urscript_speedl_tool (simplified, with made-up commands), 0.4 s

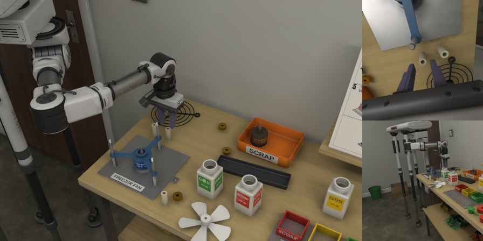R -88 921 1088, 0 100 0, -84 0 54, 32. Base. Camera 998, -3 64 76, 100 5 0

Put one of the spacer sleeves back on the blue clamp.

speedl(in_tool([0.002, 0.000, 0.042, 0.00, 0.00, 0.00]), a=5)
rq_move(180)
set_base([0.000, 0.000, 0.000])
